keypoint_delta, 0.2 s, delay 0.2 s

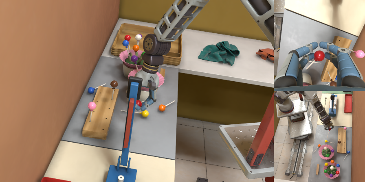R 94 749 1008, -14 97 -18, -96 -18 -19, 2, tips 18 -11 143, 18 8 143, -18 21 146, -18 -21 146. Base. Camera 896, 6 56 83, 99 -11 0

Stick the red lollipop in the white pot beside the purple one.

R515458580445480465455476474t500500500i500499500m500487497r500513497 B500500500
